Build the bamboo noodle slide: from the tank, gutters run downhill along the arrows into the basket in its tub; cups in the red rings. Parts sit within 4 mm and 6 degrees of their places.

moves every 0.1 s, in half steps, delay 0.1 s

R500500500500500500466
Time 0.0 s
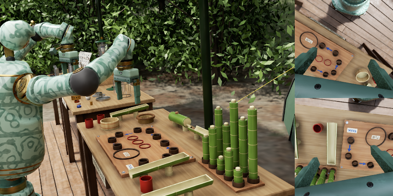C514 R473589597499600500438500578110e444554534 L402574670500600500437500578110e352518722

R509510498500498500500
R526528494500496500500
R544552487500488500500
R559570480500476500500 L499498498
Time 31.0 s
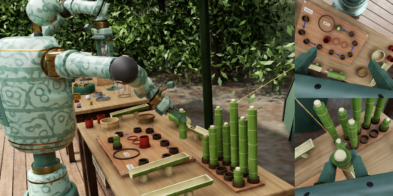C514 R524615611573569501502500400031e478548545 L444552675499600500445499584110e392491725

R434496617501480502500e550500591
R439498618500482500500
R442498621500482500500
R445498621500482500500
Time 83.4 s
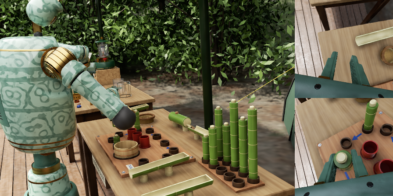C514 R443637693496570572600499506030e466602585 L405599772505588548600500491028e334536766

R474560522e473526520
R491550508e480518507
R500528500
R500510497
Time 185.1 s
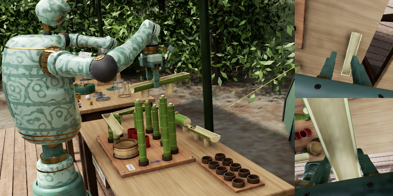C514 R498576613500600500541500409053e463543558 L439600784500600500463500593032e368534799

R473496624
R470508624502498499500
R466526622
R461542616501496502500
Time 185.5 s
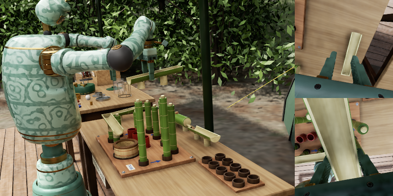C514 R492576639501600499542499409053e475542576 L438600784500600500463500593032e368534799

R456558607
R454570595503498500500
R451574595e515562581
R448572597503498500500
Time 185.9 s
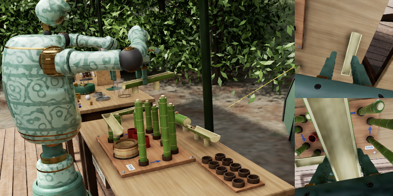C514 R482591665500600499544499410053e480551595 L438600784500600500463500593032e368534799

R448566597
R450562596
R455552587
R459544576
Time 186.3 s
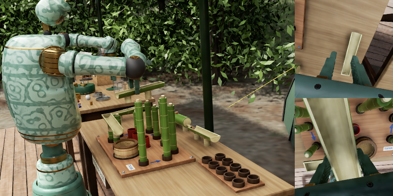C514 R473603683500600499545499411053e479560615 L438600784500600500463500593032e368534799

R469532557
R476522540
R487512521
R495504507
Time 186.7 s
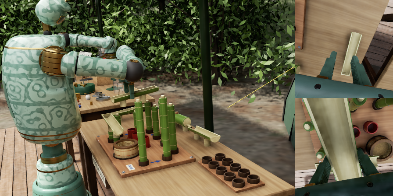C514 R467609694500600499545499411053e477563624 L438600784500600500463500593032e368534799

hold
hold
R491502518
R479508538e486512540
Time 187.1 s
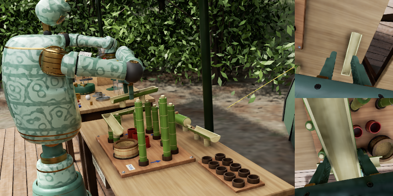C514 R467609695500600500545500411053e477563625 L438600784500600500463500593032e368534799

R472512554
R470514558
R471518556
R474522550
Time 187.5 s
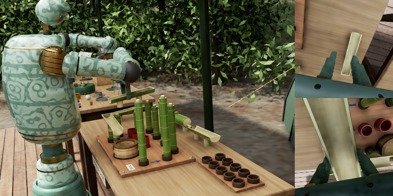C514 R460613708500600499545499411053e472566638 L438600784500600500463500593032e368534799

R478524542503498500500
R483528535
R490532519
R495534507
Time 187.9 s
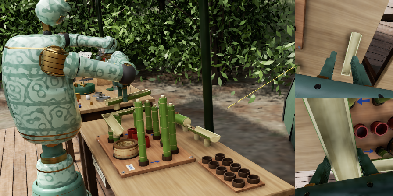C514 R457618715500600500546500411053e467570644 L438600784500600500463500593032e368534799

R498532501
R500528500
R500522500
R500516500
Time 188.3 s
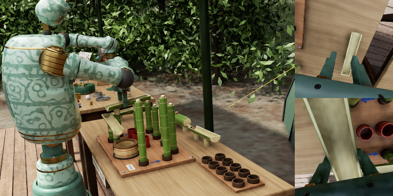C514 R456626715500600500546500411053e465574644 L438600784500600500463500593032e368534799

hold
R499502498
hold
hold
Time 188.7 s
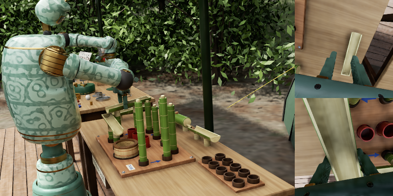C514 R456627715500600500546500411053e465575644 L438600784500600500463500593032e368534799

R500502500500500500517
hold
hold
hold
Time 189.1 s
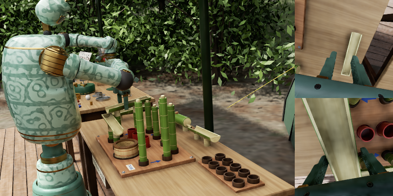C514 R456627716500600500546500411070e465575644 L438600784500600500463500593032e368534799

R499486498 L508506509500500500540
R499462498 L523520525500500500540
R502436493 L543536542500500500540
R507416484 L557548559500500500514
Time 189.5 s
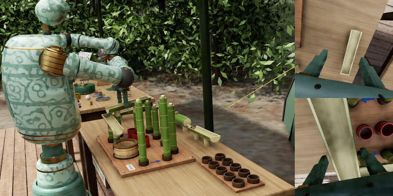C514 R457617715500600501546500411070e467570644 L445606791500600499463501593082e373535799

R516410463e534444472 L567562572
R527420433 L570572575
R538436411 L565580568
R544450396 L553588557
